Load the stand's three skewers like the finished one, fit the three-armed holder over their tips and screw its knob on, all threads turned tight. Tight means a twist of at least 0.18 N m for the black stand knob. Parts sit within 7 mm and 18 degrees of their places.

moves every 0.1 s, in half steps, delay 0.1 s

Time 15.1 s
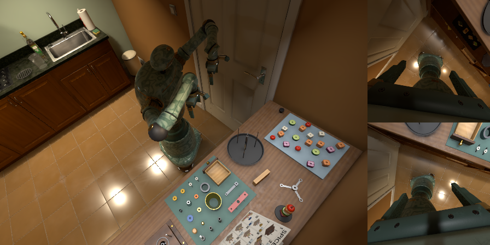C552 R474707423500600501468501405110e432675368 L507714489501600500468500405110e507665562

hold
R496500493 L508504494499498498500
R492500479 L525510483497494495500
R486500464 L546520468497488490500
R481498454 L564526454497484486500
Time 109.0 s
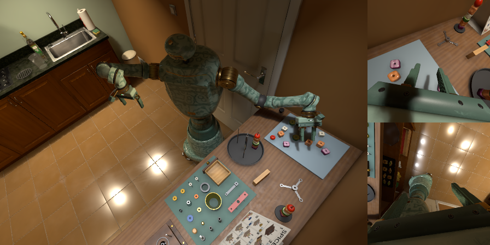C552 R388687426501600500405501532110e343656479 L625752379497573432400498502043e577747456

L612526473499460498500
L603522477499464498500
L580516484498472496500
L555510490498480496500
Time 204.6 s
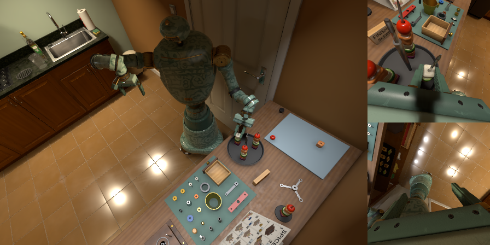C552 R391678439501600500401501515110e338645484 L532756398461572443417499556026e541754491

L500506500
L500500500
hold
hold
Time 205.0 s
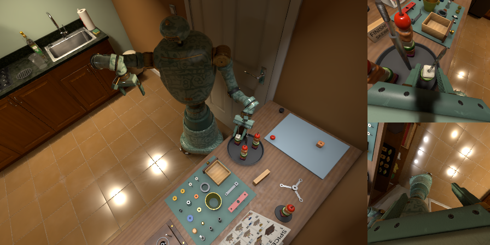C552 R391677439501600500401501515110e338645484 L532760398461572443417499556040e540754491

hold
L506482512
L517466525500498500500e523496511
L540452534500492500500e539490516
L561450532500486500500e549486518
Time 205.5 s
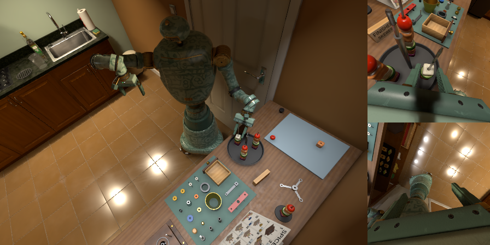C552 R391678438501600500401501515110e338645484 L534756400461572443417499555040e543754492

L583462518502476499500e542484512
L599480501502466499500e527488504
L607492490502462499500e516494496
L612500486500462500500e512496487
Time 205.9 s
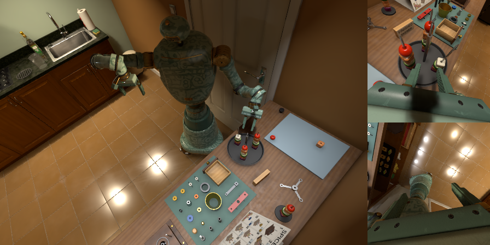C552 R391677439501600500401501515110e338645484 L550749404472573437409499541040e551751495

L614506482500462500500e505498479
L617512479499460498500e502496472
L615516475501460497500e502496468
L614520473499460498500e503494462
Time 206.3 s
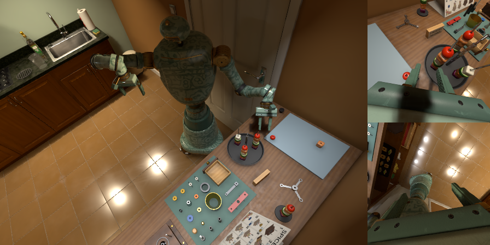C552 R391677439501600500401501515110e338645484 L571749401487573433402499518040e553750491

L616522473500460500500e507492461
L616526473500460500500e511488459
L615526471499460498500e514484457
L613528470499462498500e517482458
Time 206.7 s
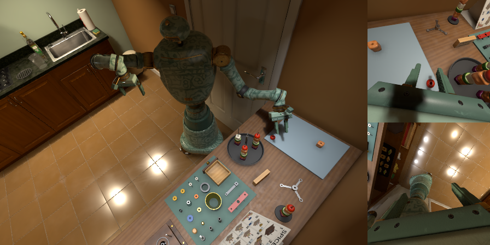C552 R391677439501600500401501515110e338645484 L597755395508573433401498487040e555748483

L612528473499462498500e520476456
L612530473499460498500
L612530473499460498500
L610530473501460497500
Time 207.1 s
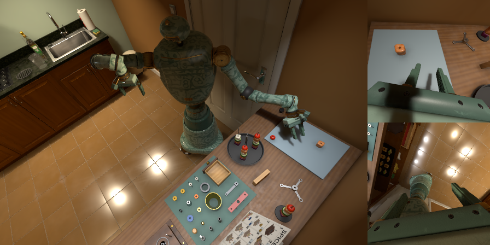C552 R391677439501600500401501515110e338645484 L620761389526573437408499461040e560743474

L606528475501462497500
L595526479499464498500
L573518485499472498500
L549512491499480498500
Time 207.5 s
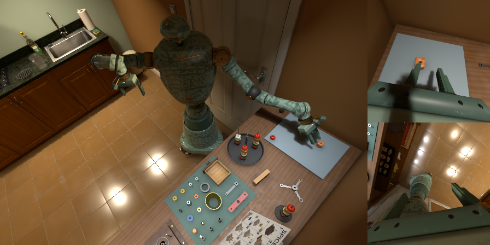C552 R391677438501600500401501515110e338645484 L642767384542573446422499438040e567733464

L525506496
L509502500501496497500
hold
hold
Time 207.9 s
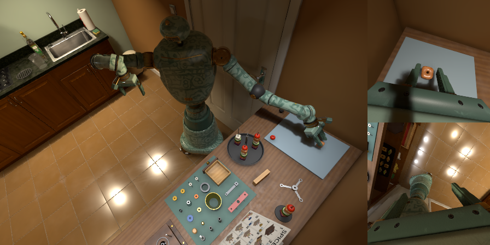C552 R391677439501600500401501515110e338645484 L649769383547573450427500431040e570727460

L499500498
hold
hold
hold
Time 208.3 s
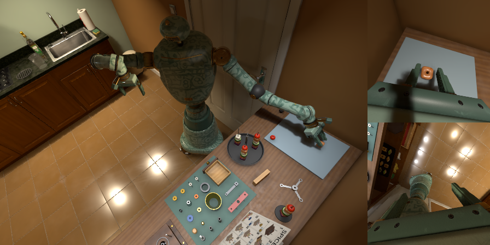C552 R391677439501600500401501515110e338645484 L649769383548573450428501431040e570727460

L500510500
L500524500
L498528501
L498524501500500500497
L500516500500500500496
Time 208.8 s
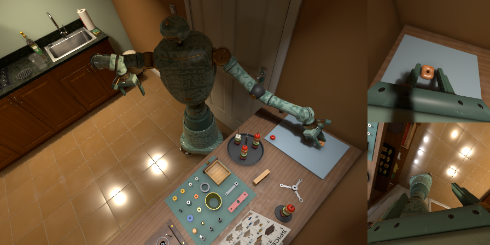C552 R391677439501600500401501515110e338645484 L649773383548573450428501431040e570727459

L500506500500500500497
hold
L500500500500500500497
hold
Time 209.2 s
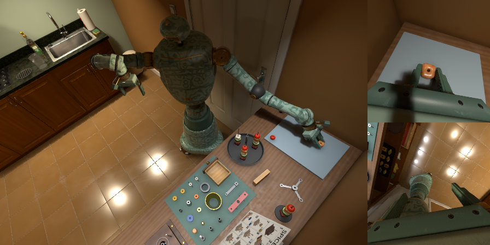C552 R391677439501600500401501515110e338645484 L648775382548573451428501431034e570727459

L501500502500500500497
L501496502
L499476503
L496450502500502500500
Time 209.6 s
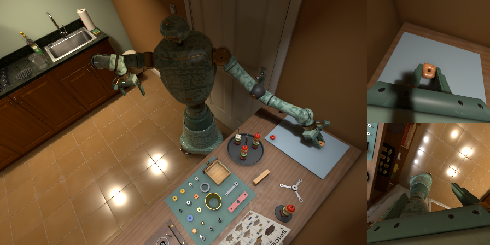C552 R391677439501600500401501515110e338645484 L649775383548573451428501431031e570727459

L484428508501508502500
L465414515501516502500
L436420524501526502500
L409436528501534502500
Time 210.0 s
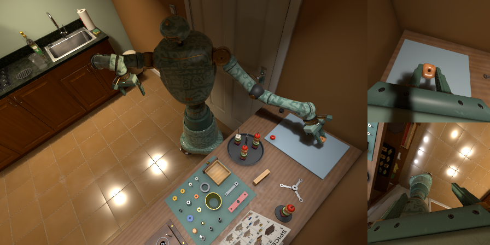C552 R391677438501600500401501515110e338645484 L645762384544573448424500435031e569730462

L393448532500540500500
L389454529500542500500
L388458527500542500500e463536521
L385460525500542500500
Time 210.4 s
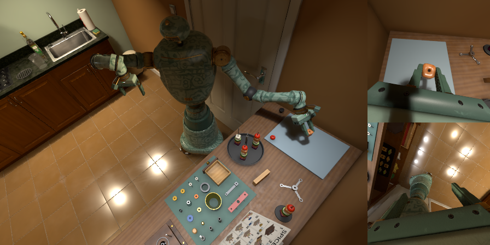C552 R391677439501600500401501515110e338645484 L625750390530573439410500457031e562740469

L382464524498540501500
L381466522498540501500
L378466521498542501500e481516521
L379466519498542501500e489510519
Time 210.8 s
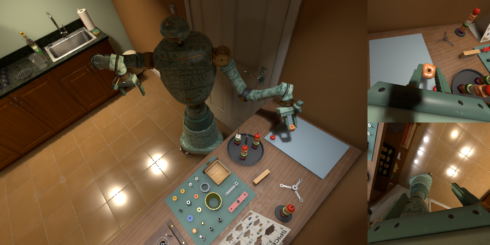C552 R391677439501600500401501515110e338645484 L602741395512572432401500483031e555746473

L380470516499542503500e498506523
L378472515501540502500e509502527
L376472511501540502500e516498523
L375472510501540502500e520494517
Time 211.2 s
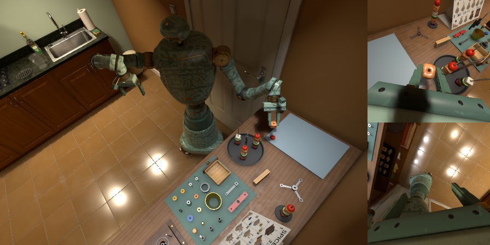C552 R391677439501600500401501515110e338645484 L580735398494571430400500508031e554747478

L377474506501540502500e521492505
L377476502501540502500e519490493
L379480496501538502500e515488481
L388482492501534502500e510486470
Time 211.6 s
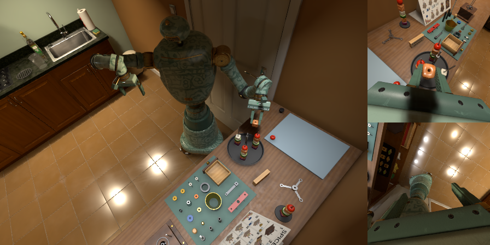C552 R391678439501600500401501515110e338645484 L552729400474572435407500537031e558746479

L412486491501526502500e504488469
L440490492501518502500e501490475
L469494496501510502500e499496485
L488496499
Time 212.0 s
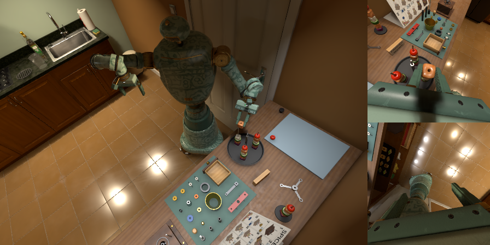C552 R391677438501600500401501515110e338645484 L534726398462572442416500554031e559743474

hold
hold
hold
L500510500501500502500
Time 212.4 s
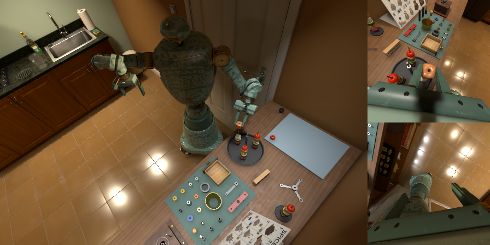C552 R391677439501600500401501515110e338645484 L532726398461572442417499555031e559743473

L498518501
L498522501
L500522500
L501530502
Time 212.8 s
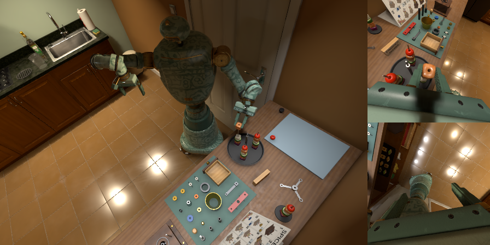C552 R391677439501600500401501515110e338645484 L532729398460572443417498556031e556745474

L501538502e454526516
L500556500
L500570500
L501572502e425528529
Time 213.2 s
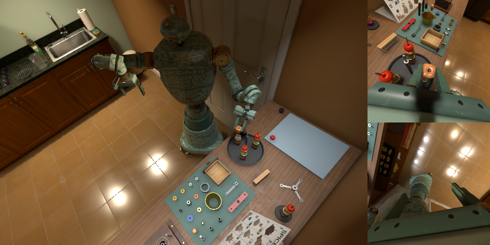C552 R391677439501600500401501515110e338645484 L532739398460572443417498556031e547750478

L503560501499498498500
L500544500
L500530500500500500514
L501514502500500500500
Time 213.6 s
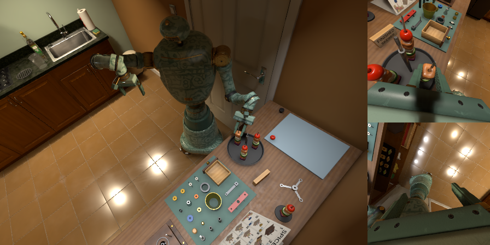C552 R391677439501600500401501515110e338645484 L532751398461572443417499556033e534755483

L501504502
L500500500
hold
hold
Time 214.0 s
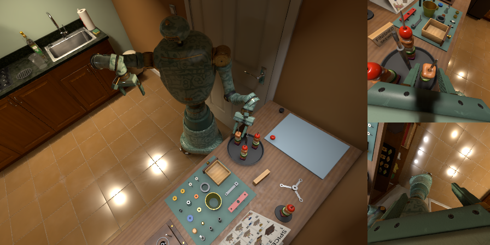C552 R391677439501600500401501515110e338645484 L532752398461572443417499556045e533755484

hold
L507482514
L518466527
L537460537500502500500e560490517
L557468541e565486521
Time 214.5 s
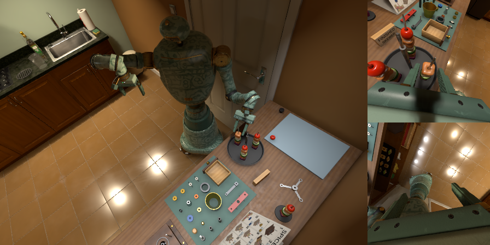C552 R391678438501600500401501515110e338645484 L533750400461572443417499555045e537755485

L579498527e548488520
L596528512500502500497e529492512
L603546499e514494497
L603550495500502500500e511494486
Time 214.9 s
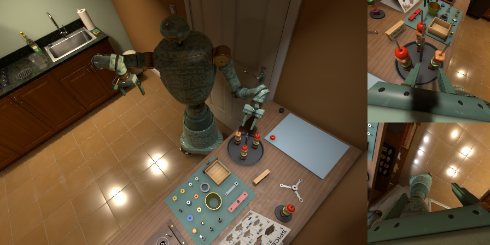C552 R391677439501600500401501515110e338645484 L547747406460572443417498556043e547752489

L603554491e511492474
L602556484e516488465
L596554481e518486460
L588550480501498497500e519482457
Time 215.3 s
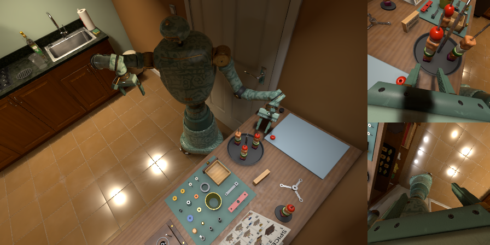C552 R391677439501600500401501515110e338645484 L570759405458571444419497558042e551750484

L568540484e515484463
L547528487
L526516494
hold
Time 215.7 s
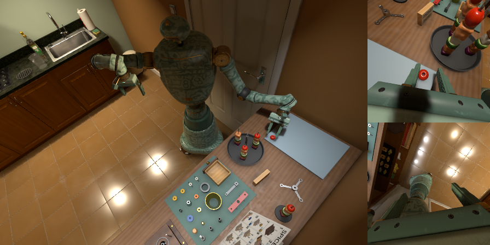C552 R391677438501600500401501515110e338645484 L584767401458571444419497558042e555747477

hold
hold
hold
L500510500
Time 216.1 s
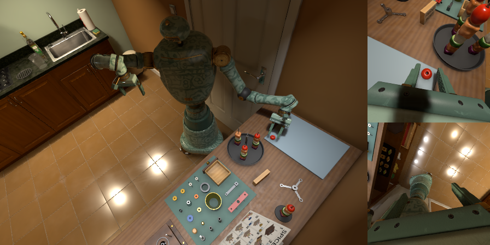C552 R391677439501600500401501515110e338645484 L586768401459572444418498558042e555746476

L500520500500498500500
L500526500
L500526500
L501524502
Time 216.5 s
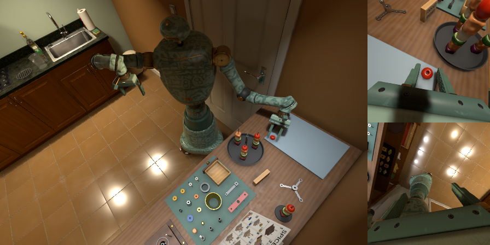C552 R391677439501600500401501515110e338645484 L586772401459572444418498557042e554747476

L500520500500500500497
L500512500500500500496
L500506500
L501502502500500500497
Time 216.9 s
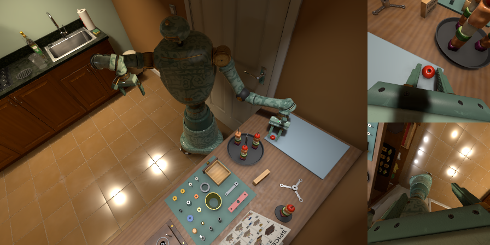C552 R391677439501600500401501515110e338645484 L586776401459572444418498557038e553748476

hold
L500498500500500500497
L500498500
L500498500500500500497
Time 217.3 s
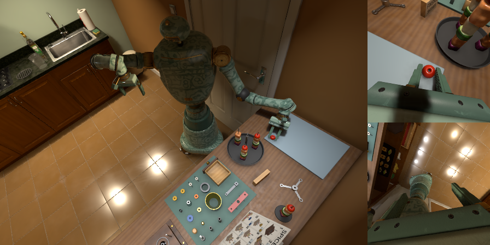C552 R391677439501600500401501515110e338645484 L586777401459572444418498557032e553748476

hold
hold
L498478501500500500497e501498497
L496454502e506496499
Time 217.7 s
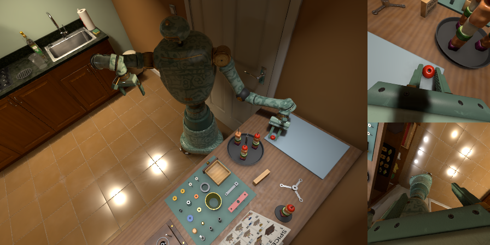C552 R391677439501600500401501515110e338645484 L586777401459572444418498557029e553747476

L487428502e514496506
L473414500e521496514
L450412498e514498520
L428420500e505502524
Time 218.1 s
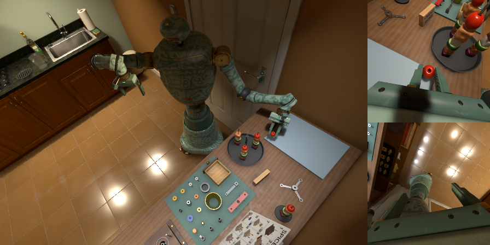C552 R391678439501600500401501515110e338645484 L583763401459572444418498557028e555747477

L413426501498502501500e503504523
L409430501e503502519
L408434500e506500512
L405436499499500503500e510496506
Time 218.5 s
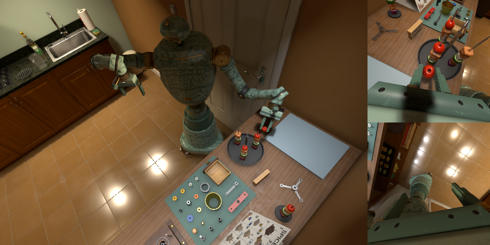C552 R391677439501600500401501515110e338645484 L568748400460572443418499557028e556747482

L402438498e512494496
L402442498e513490487
L403448495e512488478
L412458491501500502500e510488470
